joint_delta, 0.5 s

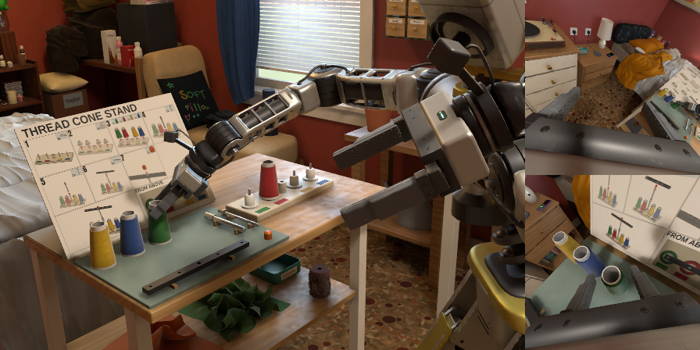R joints 84 51 -100 88 -131 41 55, 633 -277 889, 72 5 -69, 7 -100 0, 62. L joints -14 65 83 139 -85 96 31, 299 381 1184, 88 -9 -46, -3 -99 12, 110. Torso joints 376. Base. Camera 371 958 1407, 2 -94 -34, -100 -1 -4

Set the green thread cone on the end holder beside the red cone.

R485492502487483489510500 B500500500
